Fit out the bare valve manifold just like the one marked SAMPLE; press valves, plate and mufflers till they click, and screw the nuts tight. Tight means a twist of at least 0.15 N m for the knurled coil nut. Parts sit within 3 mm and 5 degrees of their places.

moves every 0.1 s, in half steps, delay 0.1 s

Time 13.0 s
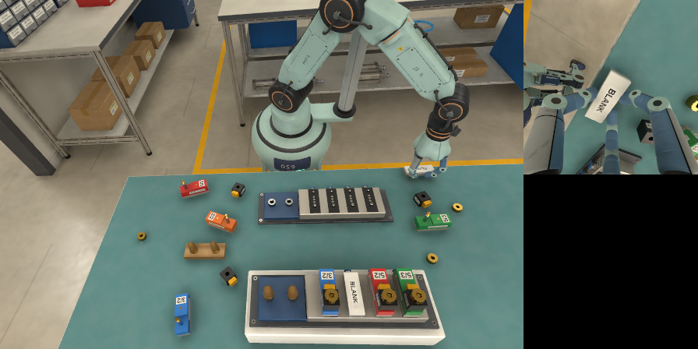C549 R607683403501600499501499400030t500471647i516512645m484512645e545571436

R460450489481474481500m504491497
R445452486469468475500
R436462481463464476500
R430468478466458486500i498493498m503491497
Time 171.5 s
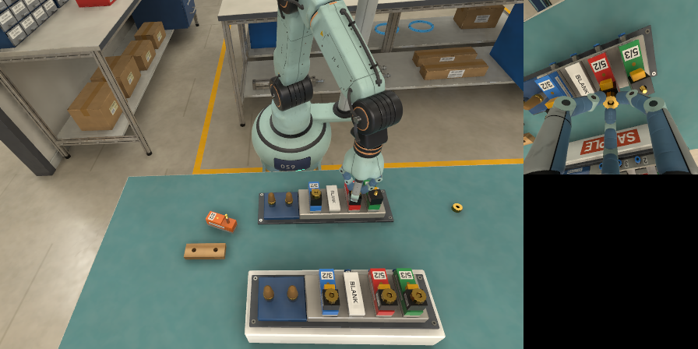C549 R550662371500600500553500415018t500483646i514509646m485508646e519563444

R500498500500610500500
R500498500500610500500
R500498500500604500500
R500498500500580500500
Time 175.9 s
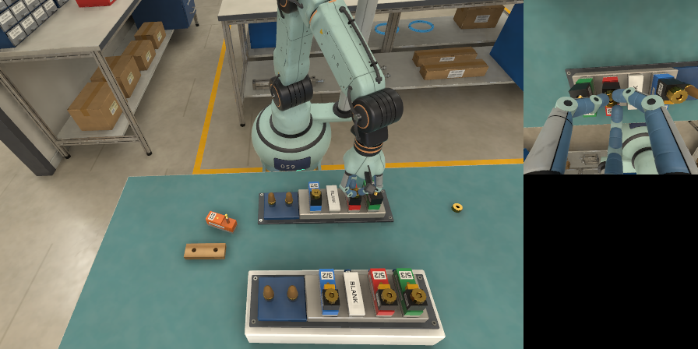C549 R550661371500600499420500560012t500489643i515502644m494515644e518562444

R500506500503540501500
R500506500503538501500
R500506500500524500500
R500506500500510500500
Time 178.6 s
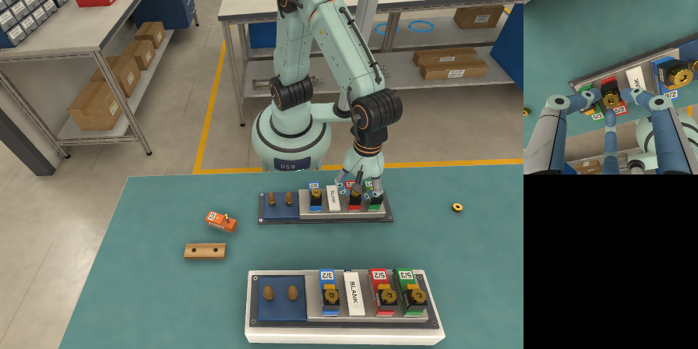C549 R550661371500600500440500580034t500475646i522513647m478512646e518563444

R498504501500484500500t500502500i498498500m502499500
R498508501498466501500t500505498i493496497m506496497
R498508501498440501500t500502500i498499500m502499500
R501506502500418500500t500507498i491495496m508495497
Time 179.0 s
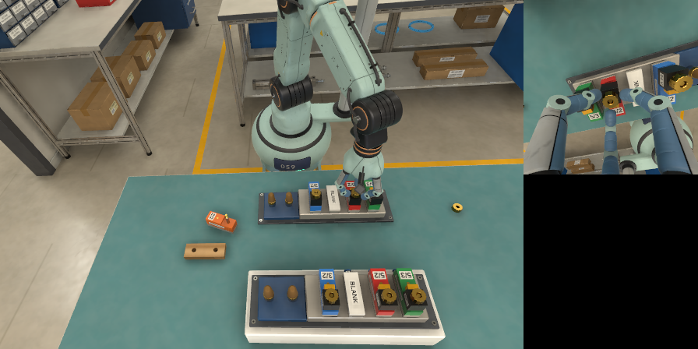C549 R550662371500600500426500568026t500478646i518510646m482510645e519563444

R500504500500410500500t500498501i502501501m498501501
R500504500500412500500t500504499i494496498m505497498
R500504500500432500500t500511495i486490492m514493493
R500502500500454500500t500520490i476485484m524487485
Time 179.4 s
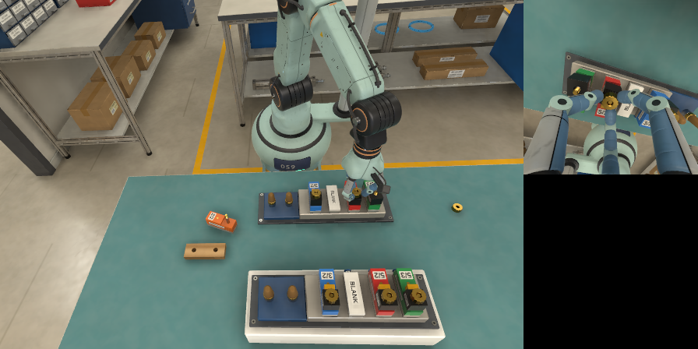C549 R550663371500600500401500516023t500479646i516510645m483509645e519563443

R500502500500476500500t500519490i477485484
Rt500516492i481486487m520491488
Rt500518491i480484486m523491486
hold
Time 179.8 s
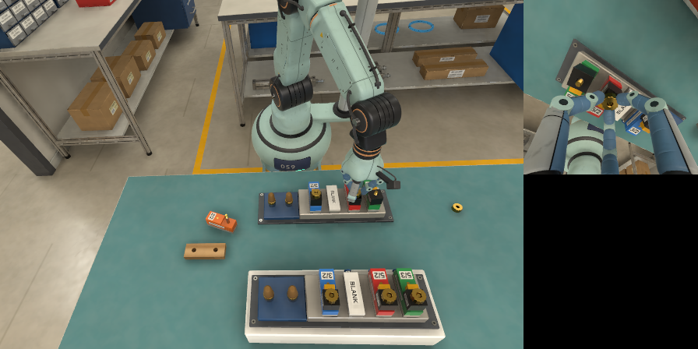C549 R550664371500600500400500495018t500482645i513510644m485506644e519563443

Ri480483485
Rm524491486
R501500502500502500500
R501500502500514500500
R500500500500528500500
R500500500500536500500
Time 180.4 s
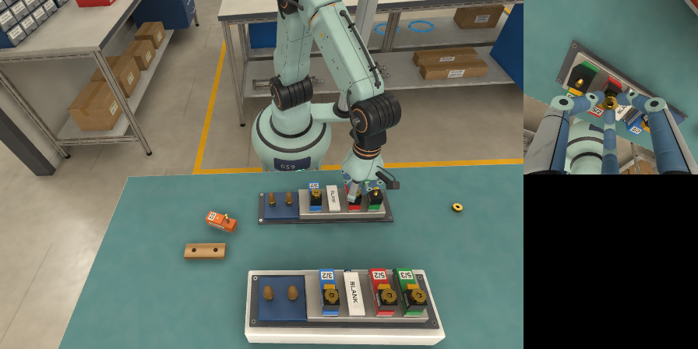C549 R550664371500600500400500499018t500482645i513510644m485507644e519563443

R500500500500536500500
R500500500500536500500t500516492i481486488m519491489
R500500500500536500500t500512494i485490491m513493492
R500500500500536500500i484492491m512492493
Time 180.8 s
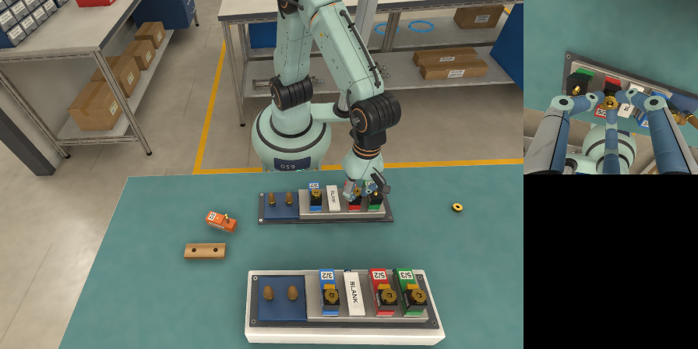C549 R550663372500600500404500530018t500481645i516506645m488510644e519563443

R499502498500536500500t500513494i481492490m512490492
R499502498500538500500t500515492i478492487m514487490
R499500498502536499500t500518491i475492486m516484488
R500500500502526499500t500519490i474493485m517482486
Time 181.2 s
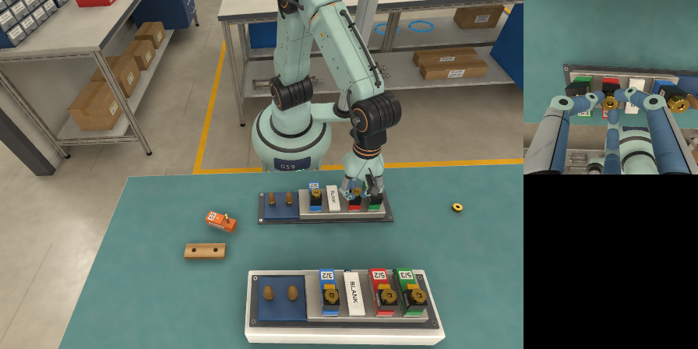C549 R550664371500600499414500552018t500481645i516504644m489512644e519563443

R500500500500518500500i474495485m516481487
R500500500500498500500i472496485m514479487
hold
Ri471497485m512478487
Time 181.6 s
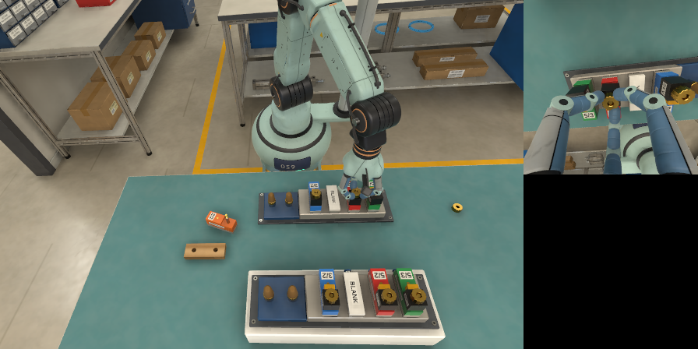C549 R550664371501600500419500559018t500481645i517503644m490512644e519563443

hold
Ri471498485m512476487
Rt500515492i476497488m512481489
R500500500t500506498i491499497m505493497
Rt500499500i501500500m500501500
Rt500497500i502501500m498501500
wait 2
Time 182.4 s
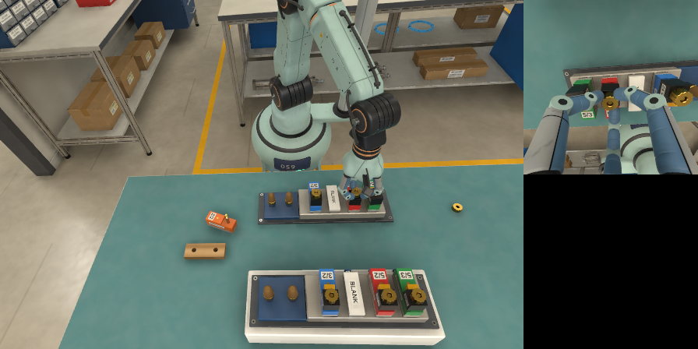C549 R550663371500600500419500559023t500479645i519503644m488514644e519563443

Rt500501500i500501500
Rt500501500
Ri500502500m499500500
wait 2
R500484500t500495501i505506502m494502501
R500468500500496500500t500494501i507509502m491501502
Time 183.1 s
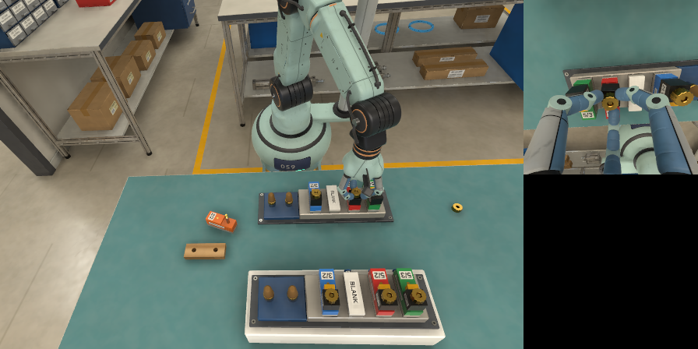C549 R550662371500600500420500559026t500478645i520506645m486514644e518563444

R501464502497480499500t500494501i505508502m491500502
R503468501497462499500
R507474501496448500500m496500501
R512480501496442500500t500499500
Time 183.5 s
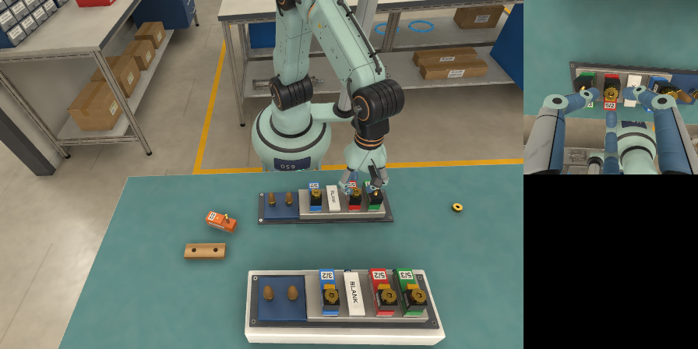C549 R550656372501600499409501542039t500472646i525514646m477514646e517562446

R514484502496440500500
R517488502496440502500
R519492502498440501500
R519494502498440501500
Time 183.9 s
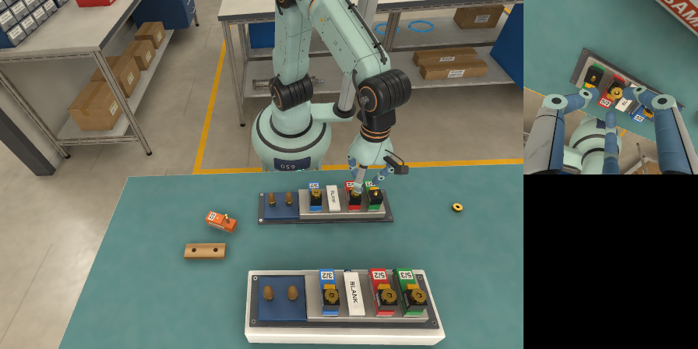C549 R554653372501600496400501498040t500472646i525514646m476514647e517561448

R519496502499440503500
R516498501499442503500
R516502501499442503500
R517504502498440501500
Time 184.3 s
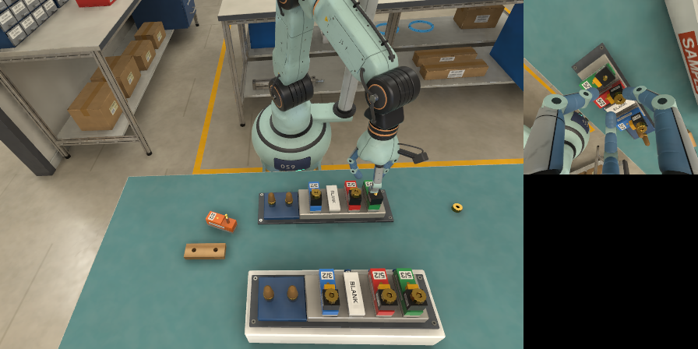C549 R558652372501600496411499454040t500472646i525514646m476514647e518561447

R517508502498440501500
R514510502499440503500
R512514498501440502500
R511518499501442502500
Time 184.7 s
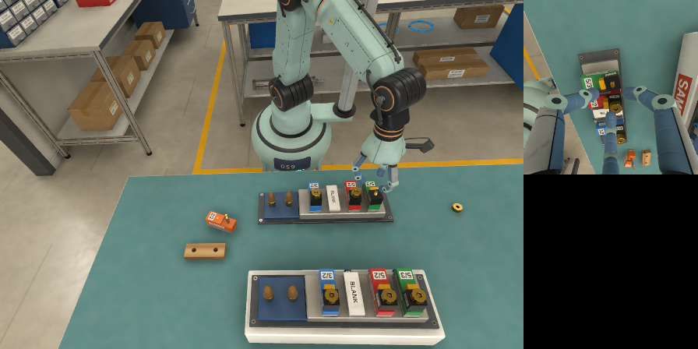C549 R561654372502600496440498420040t500472646i525514646m476514647e519562446

R509520500502440504500
R505522502502442504500
R504522500504448503500
R502520499504458503500
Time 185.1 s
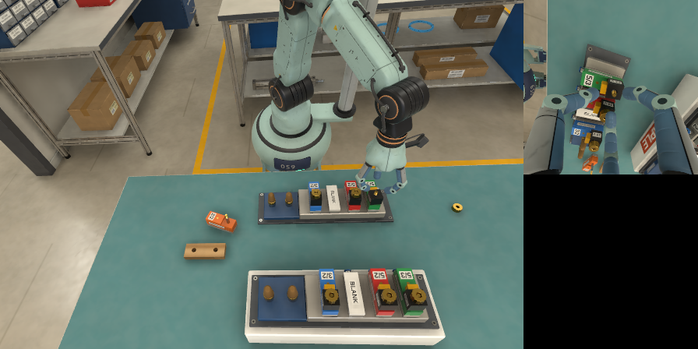C549 R563658373501600498480498402040t500472646i525514646m476514647e521563443

R500518500503472501500
R500518500500484500500
R500520500
R500524500500498500500
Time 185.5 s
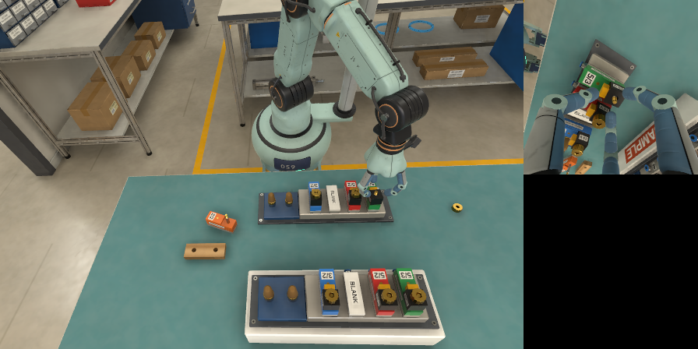C549 R563663372500600499499499400040t500472646i525514646m476514647e522564441

R500524500
R500518500t500504500i496498500m504497500
R500510500
Rt500504500i496498500m504497500
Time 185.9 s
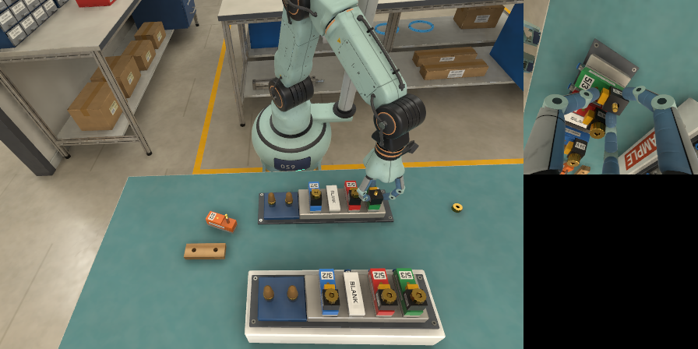C549 R563667373500600500500500400035t500474646i523513647m478513647e523565439

Rt500499500i499500500m500499500
Rt500503499i495498498m504497498
Rt500507497i491495496m509495496
Rt500509497i488494495m511494495
Rt500505498i493496497m507497497
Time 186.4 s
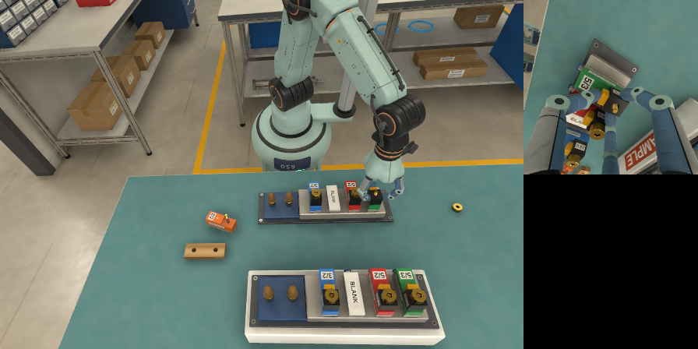C549 R563667373500600500499500400032t500476646i522512646m480511646e523565439

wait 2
R500500500500502500500
R500500500500506500500
R500500500500506500500
R500500500500504500500
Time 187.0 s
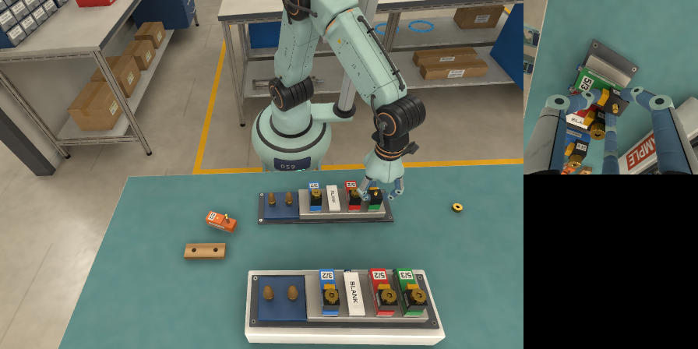C549 R563667372500600500497500400032t500476646i522512646m480512646e523565439

hold
R500500500500502500500t500506498i491496497m508495497
Rt500507497i489495496m509494496
Rm510494496
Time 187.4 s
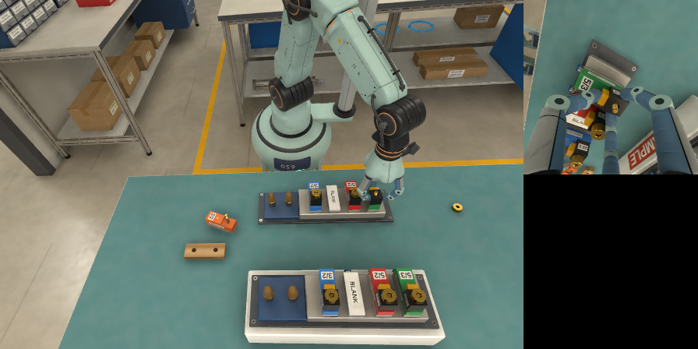C549 R563667372500600500495500400032t500476646i522511646m480512646e523565439

Rt500506498i492496497m507496497
Rt500502499i497499499m502499499
Rt500499500i501501500m499501500
R500498500t500497500i503502500m497502500
Rt500497500
hold
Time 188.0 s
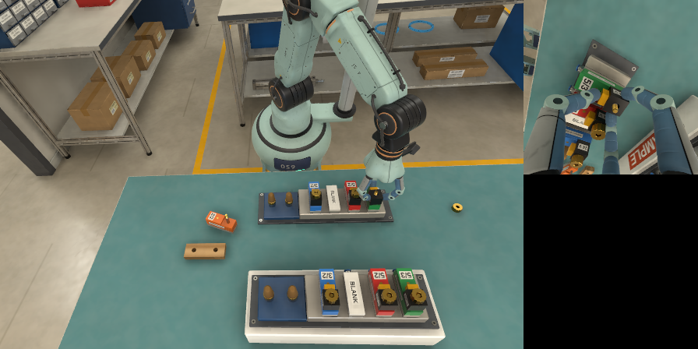C549 R563667373500600500495500400036t500474646i524513646m479513646e523565439

hold
hold
Rt500501500m498500500
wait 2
R500482500
R500462500499498498500m497500501
R512446501494488497500t500499500
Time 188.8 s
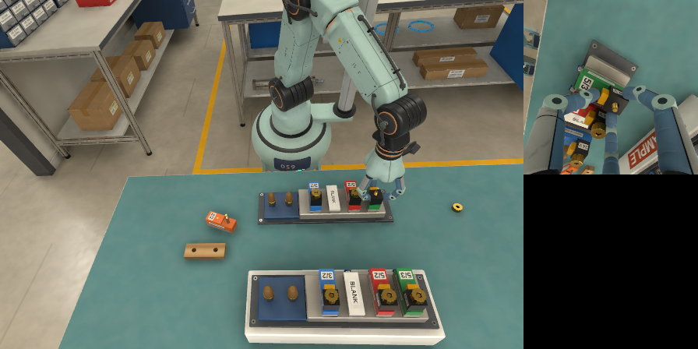C549 R563664372500600500495500400038t500473646i525513646m477514646e522564441

R526442502486476494500
R544460502475466490500i500501500m499501500
R559484501468460485500t500499501m501500500
R564502501466456486500t500502500i495498499m505497499
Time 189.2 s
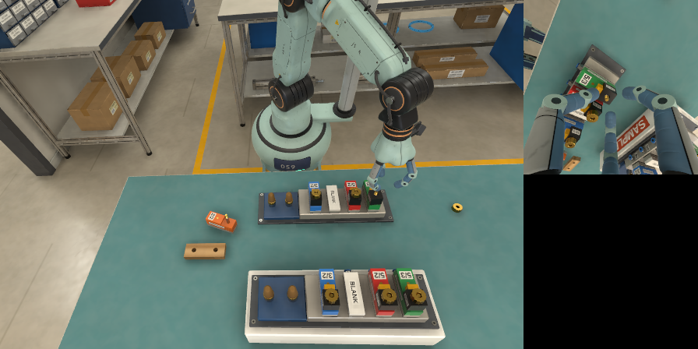C549 R571654372507599486515485402040t500472646i525514646m475514647e519561448

R564510501469452491500t500502500i498499500m502499500
R565516500475448499500t500503499i496498499m504498499
R566520497482446505500t500499500i501501500m499500500
R563522496487444509500t500500501i501501501m499501501
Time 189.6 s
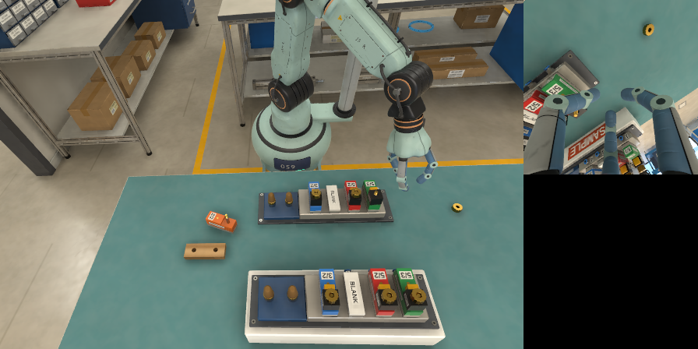C549 R583656372518594472544466417035t500474646i522513646m478513646e519561449

R562522497488444511500m498501501
R563524499488444511500
R563526499489444513500
R564528498489444513500
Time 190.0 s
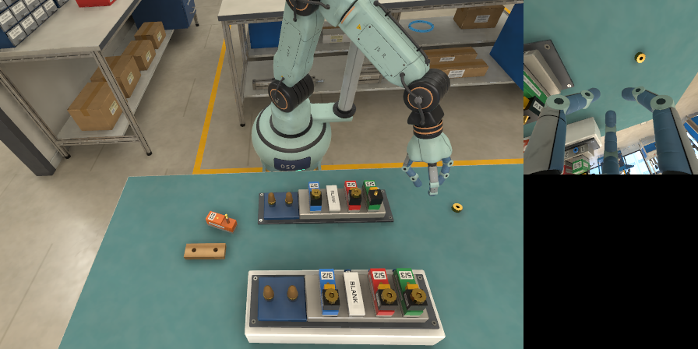C549 R599662371523593472579465450037t500474647i523514647m477513647e528565441

R562530497489444514500
R559530497498446519500
R559530497508450525500
R559536497517454529500
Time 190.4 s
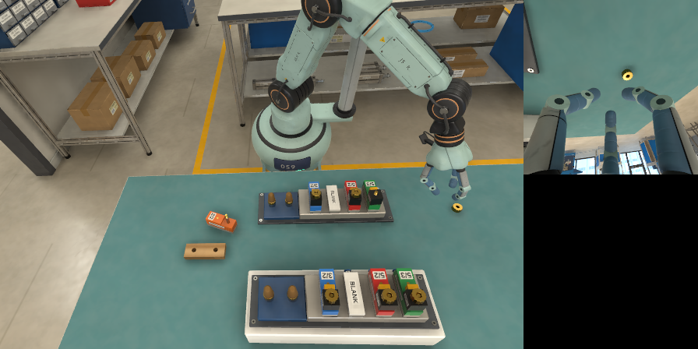C549 R612668371521595478596476488037t500474647i523514647m477513647e541571432

R554540495523458531500
R545542495520466526500
R535542498516472519500
R520536499510482511500
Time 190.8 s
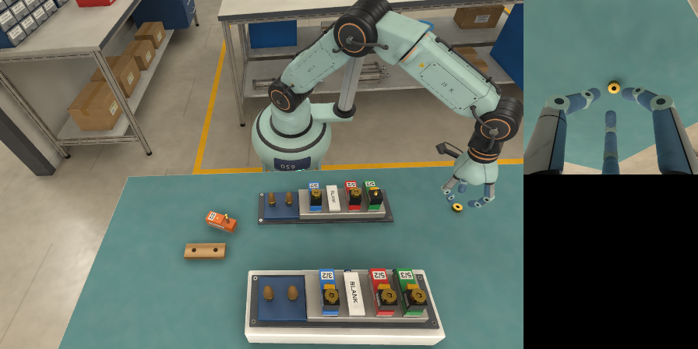C549 R622676370505600496599495513037t500474647i523514647m477513647e554583424

R509530500503488505500
hold
R500504500
hold
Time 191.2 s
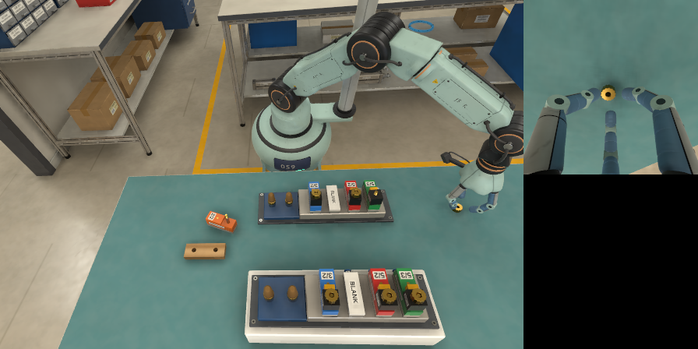C549 R624682371500600500597500523037t500474647i523514647m477513647e560589421

hold
hold
R496502500
R489502501
R489504501
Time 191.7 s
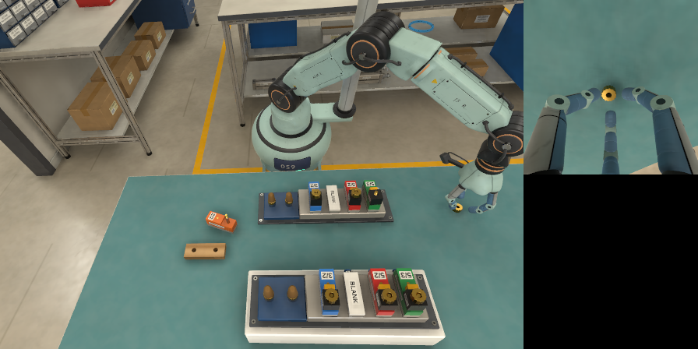C549 R624682371500600500597500523037t500474647i523514647m477513647e560589421

R496508500
R500510500
R500512500
R500512500
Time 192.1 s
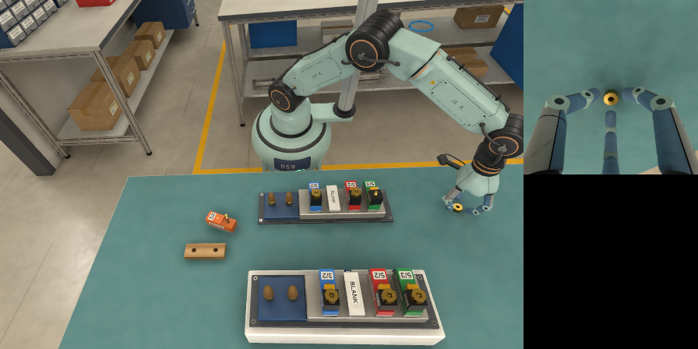C549 R623684371500600500597500523037t500474647i523514647m477513647e559588421

R500512500
R500512500
R500512500
R500512500
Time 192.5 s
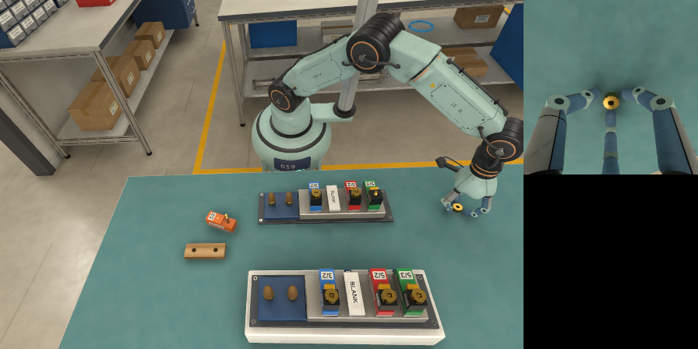C549 R623686371500600500597500523037t500474647i523514647m477513647e560589420

R500500500
hold
Ri500499500
hold
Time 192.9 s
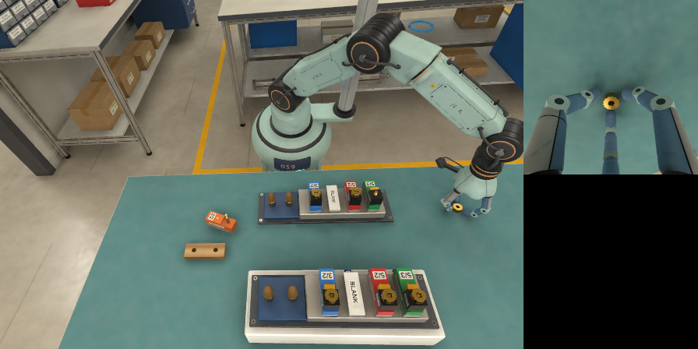C549 R623686371500600500597500523037t500474647i523514647m477513647e560589420

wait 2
Rt500506500i495497500m505497500
hold
Rt500506500i495497500m505497500
Rt500506500i495497500m505497500
Rt500506500i495497500m505497500
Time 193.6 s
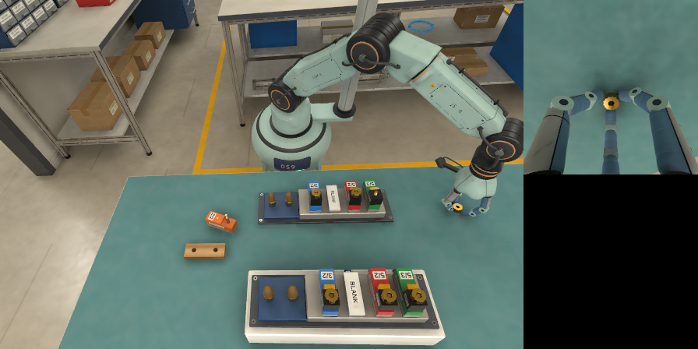C549 R623686371500600500597500523026t500479647i519511647m481511647e560589420

Rt500506500i495497500m505497500
Rt500503498i497498498m503498498
Rt500506497i493496496m508496496
Rt500509495i489494493m512493493
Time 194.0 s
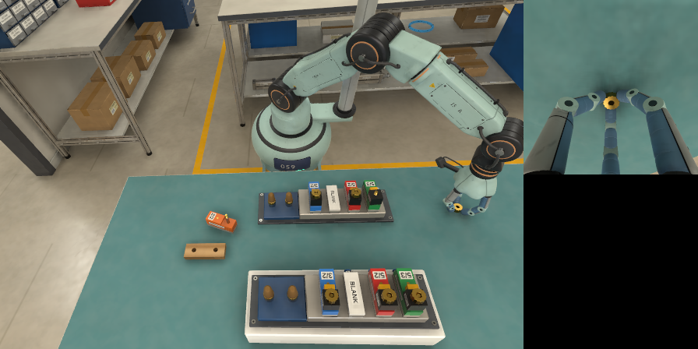C549 R623686371500600500597500523021t500483648i517509648m484509648e560589420

Ri488493494
Rt500509496
Ri489494495
R500498500
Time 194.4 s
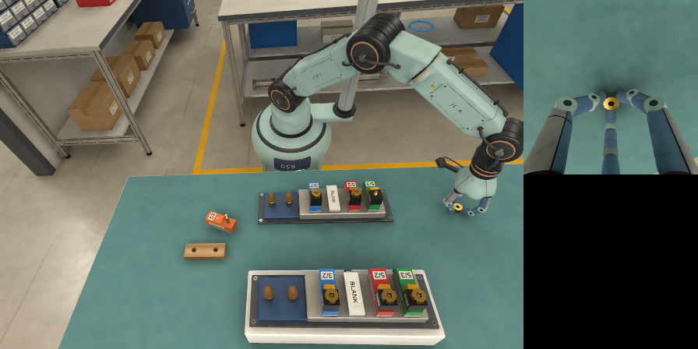C549 R623686371500600500597500523019t500483647i516509646m484509647e560589420

hold
hold
hold
R498484501500496500500
R496466500498492496500
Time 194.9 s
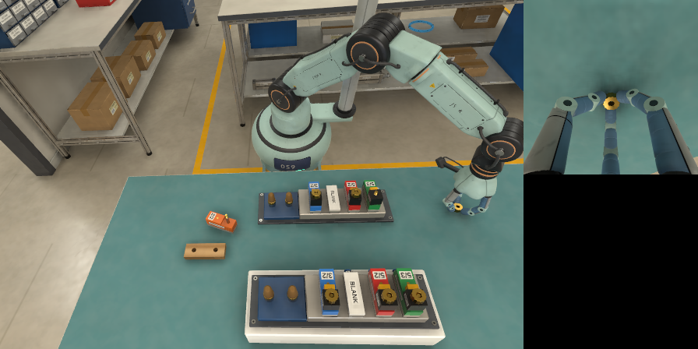C549 R623686371500600500597500523019t500483647i516509646m484509647e560589420

R483452502489486488500
R468444503479480481500
R454442503470474477500
R445446503464466478500
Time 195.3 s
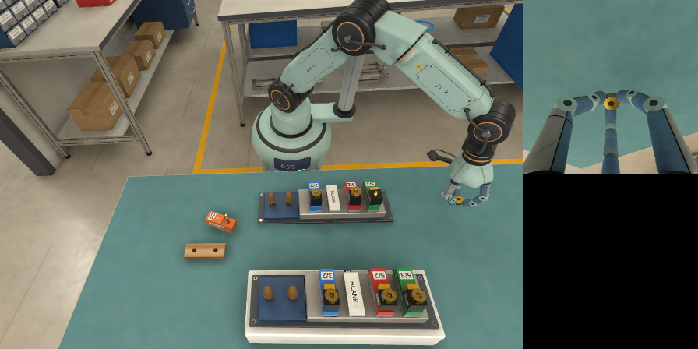C549 R618675371511599489593493535019t500483647i516509646m484509647e552580425

R435450504469460489500
R429452503476458501500
R424456501480454510500
R421458500486452516500
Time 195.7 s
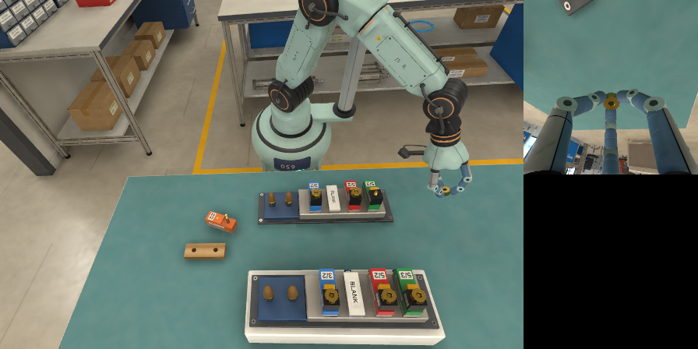C549 R604664371523594474577499563019t500483647i516509646m484509647e533567437

R424462501490454519500
R420464501489452522500
R421468500497454524500
R423470499508458528500
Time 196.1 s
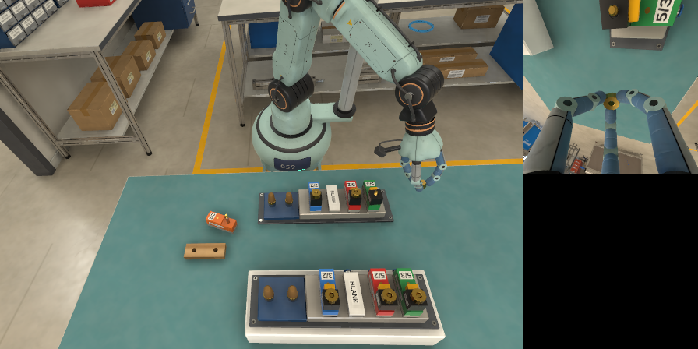C549 R587656371520594474549514586019t500483647i516509646m484509647e522562446

R424476497520462530500
R428486496528466528500
R437504496528472524500
R452520498522478516500
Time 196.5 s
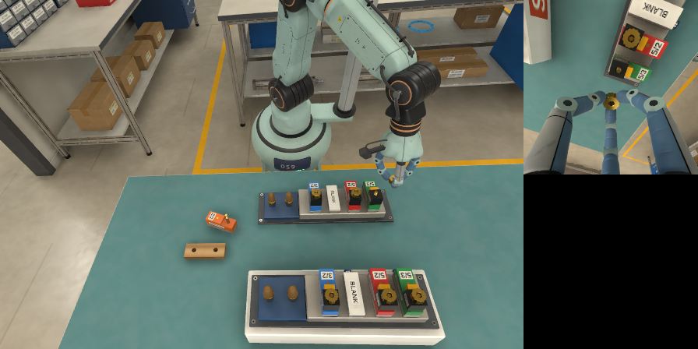C549 R570652371506600492521507598019t500483647i516509646m484509647e520562446

R472526499514486509500
R490524498505494504500
R497516499
hold
